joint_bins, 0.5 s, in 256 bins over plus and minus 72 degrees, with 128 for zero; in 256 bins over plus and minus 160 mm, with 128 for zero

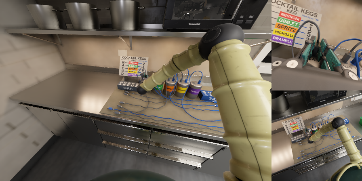R joints 123 3 34 101 19 74 144, 939 20 195, 100 -8 1, -8 -100 -2, 18. Torso joints 660. Base. Camera 136 11 603, 80 10 -60, 13 -99 0

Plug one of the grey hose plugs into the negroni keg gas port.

129 128 128 129 128 128 127 1 129 128 128 128
